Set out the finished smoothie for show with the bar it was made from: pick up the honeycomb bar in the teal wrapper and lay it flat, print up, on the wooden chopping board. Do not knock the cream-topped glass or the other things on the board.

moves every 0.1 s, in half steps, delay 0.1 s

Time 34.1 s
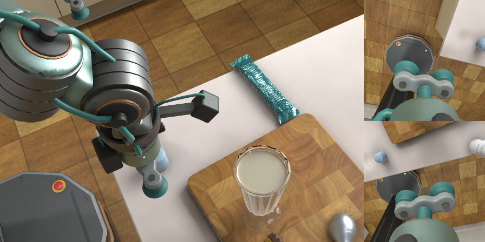C557 R475641325501600499540499409040e405559349 L436654416499600500541500409040e379575457

hold
R505502509
R512508521
R522516543
R534524564500498500500
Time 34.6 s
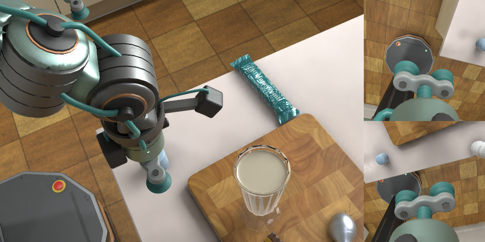C557 R477643329501600499540499409040e406560350 L436654416499600500541500409040e380575457

R543528578
R549532587502496499500
R550532590
R551532592501496497500
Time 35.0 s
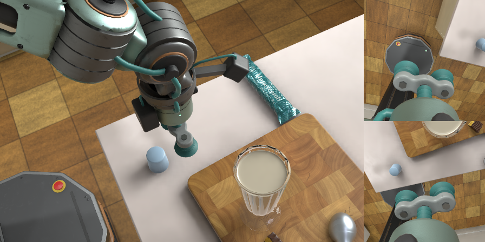C557 R487649346500600499542499409040e414565354 L437654416499600500541500409040e380575457

R551534592
R551536592501496497500
R551538592
R551540592502496499500
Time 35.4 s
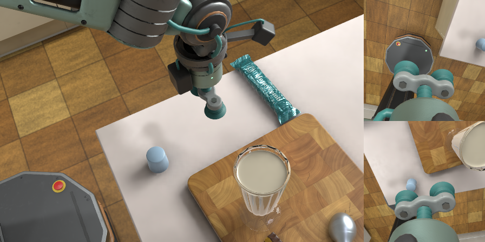C557 R497656366501600499544499410040e423573359 L436654416499600500541500409040e380575457

R551542592502496499500
R552544590
R549546588501496497500
R549548587
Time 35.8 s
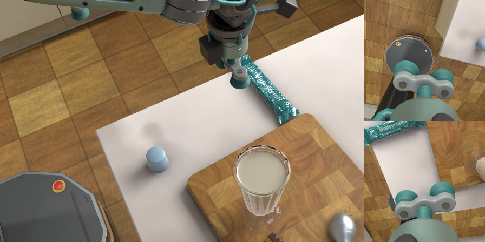C557 R506664382501600500546499411040e431582362 L436654416499600500541500409040e379575457

R548552585501496497500
R547558581501496497500
R542566574
R535570562501498497500
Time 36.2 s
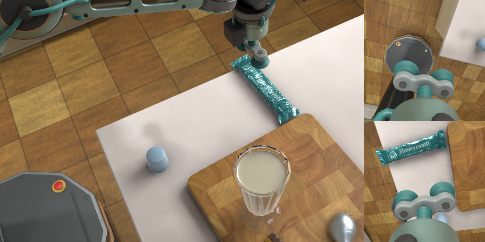C557 R515675400502600500549499413040e441600368 L436654416499600500541500409040e379575457

R527564544
R515552524
R506534511
R501514504
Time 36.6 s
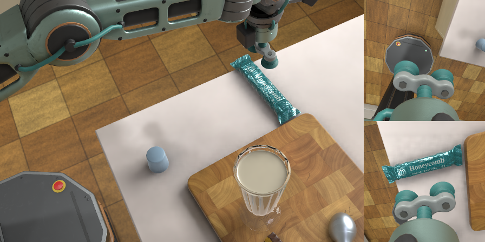C557 R520688408502600501549499413040e447620371 L437654416499600500541500409040e379575457

hold
hold
R500502500
R503518501
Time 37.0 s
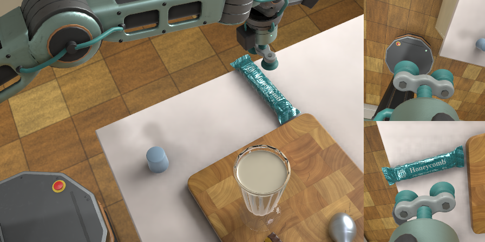C557 R520688408503600501549499413040e447620372 L436654416499600500541500409040e380575457

R505538502502498499500
R508562505503498497500
R508582505502498495460
R506584504
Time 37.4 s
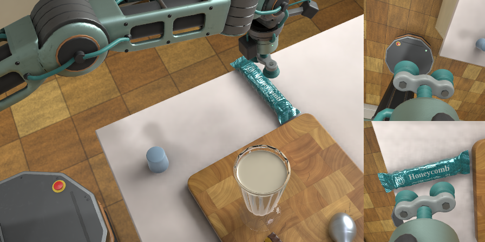C557 R521698409504600502550500413040e448625372 L436654416499600500541500409040e380575457

R503572501
R500550500
R500534500
R500524500
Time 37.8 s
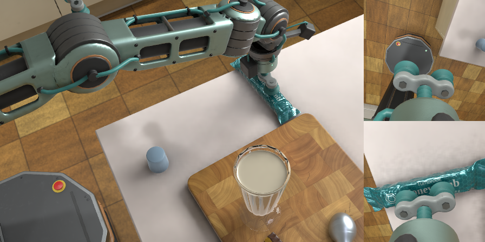C557 R521712409505600502551500414000e449638372 L437654416499600500541500409040e380575457

R500520500
R500512500
R500506500
R499492498
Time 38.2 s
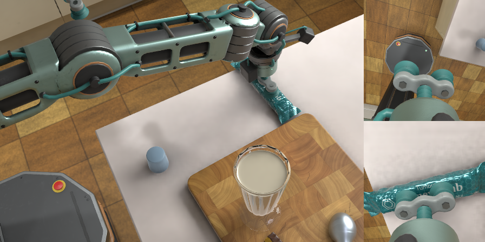C557 R521714409505600503550500414000e449640372 L436654416499600500541500409040e380575457

R497472499
R496444499
R493428498
R493430498
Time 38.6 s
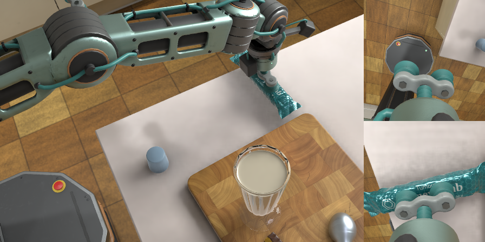C557 R521704409505600502550499414000e448629373 L437654416499600500541500409040e380575457

R493446498
R497470499
hold
hold
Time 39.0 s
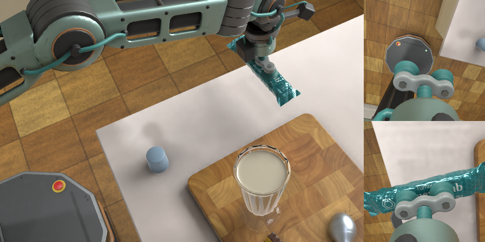C557 R520697409505600502550499414000e447623373 L436654416499600500541500409040e380575457

hold
R500498483500510500500
R499498468500522500500
R501498461500536500500
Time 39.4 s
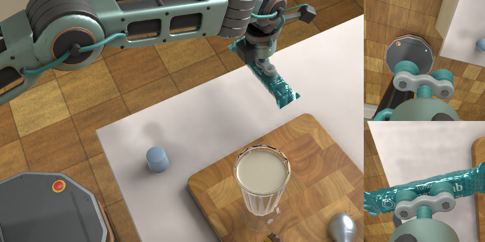C557 R520697406505600502544500410000e447621372 L436654416499600500541500409040e380575457

R501500461499548503500
R501498463499554503500
R501498463499554503500
R501498461499556503500
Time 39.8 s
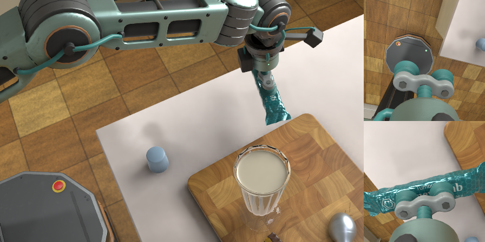C557 R520697398504600500509500400000e447617368 L437654416499600500541500409040e380575457

R501500461499556503500
R499500462499554503500
R501500461501554502500
R501500461501554502500
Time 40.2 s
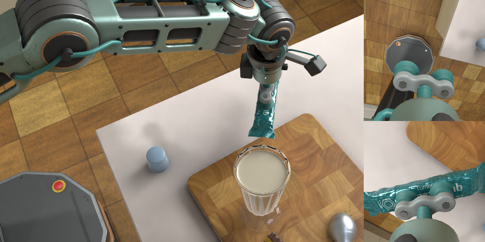C557 R521697390503600499470500405000e448614364 L436654416499600500541500409040e380575457

R501502461501556502500
R501502461501556502500
R501504461501554502500
R501504463501554502500
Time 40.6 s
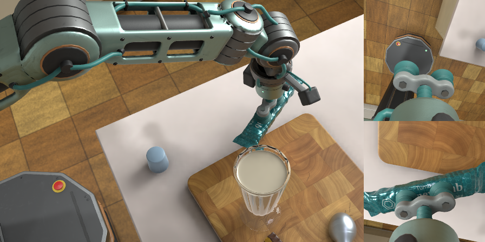C557 R521698382501600499435500424000e449612359 L436654416499600500541500409040e380575457

R501506461500552500500
R501512457500546500500
R502520452500534500500
R502532459501520502500
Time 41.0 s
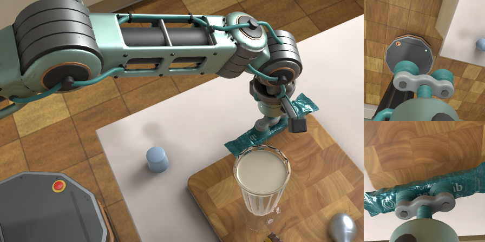C557 R521700373500600499414500449000e451612353 L436654416499600500541500409040e380575457

R501540474
R500536487
R499524496499500498500
R500514500
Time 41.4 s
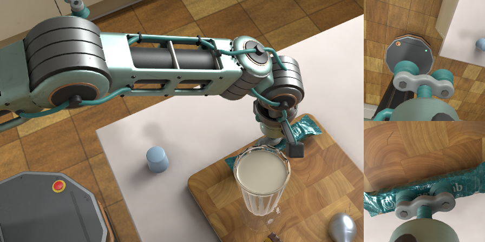C557 R521707369500600499412499452000e453616351 L437654416499600500541500409040e380575457

R500514500
hold
R500504500
hold
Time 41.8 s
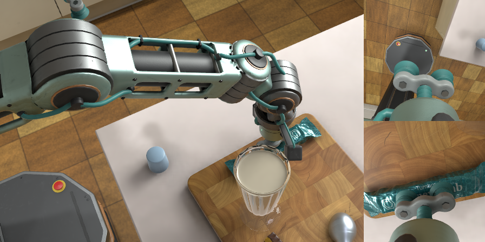C557 R521709369501600499412500452000e453617351 L436654416499600500541500409040e379575457

hold
R500502500501500502530
hold
hold
hold
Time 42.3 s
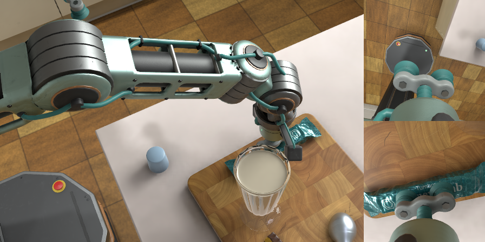C557 R521709369500600500412500452040e453618351 L436654416499600500541500409040e380575457

hold
hold
R500496500
R500492500
R500478500
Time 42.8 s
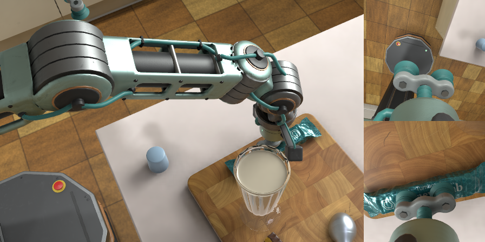C557 R521709369500600500412500452040e453618351 L436654416499600500541500409040e380575457

R500462500
R498440505
R494418513
R489408523
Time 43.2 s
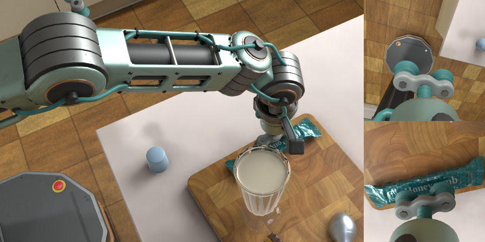C557 R521699369500600500412500452040e450609351 L437654416499600500541500409040e380575457

R486408533
R483426536
R485442535
R490464525
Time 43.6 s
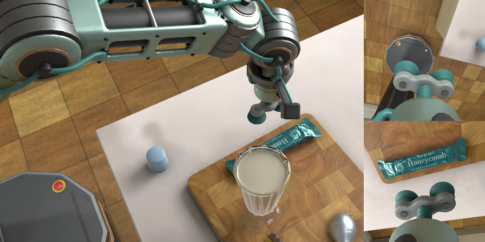C557 R518682376500600500412500452040e446600353 L436654416499600500541500409040e380575457

hold
hold
hold
hold
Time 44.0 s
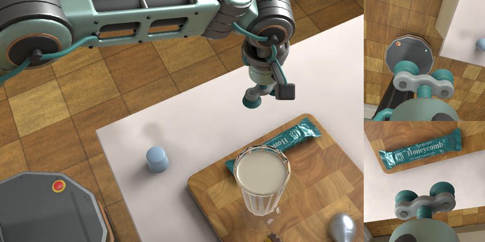C557 R517679378500600500412500452040e445599354 L436654416499600500541500409040e380575457

hold
hold
hold
hold
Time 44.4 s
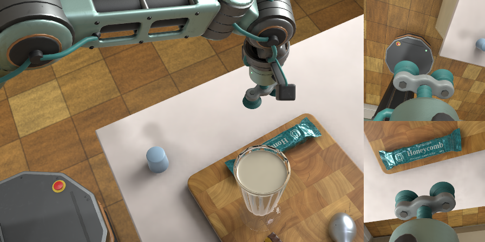C557 R517679378500600500412500452040e445599354 L436654416499600500541500409040e380575457

hold
hold
hold
hold
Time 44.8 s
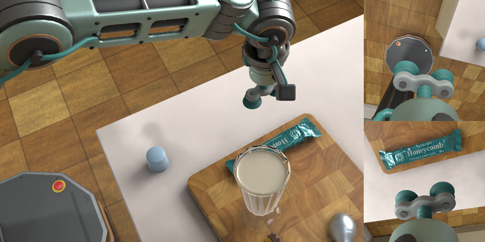C557 R517679378500600500412500452040e445599354 L437654416499600500541500409040e380575457

done
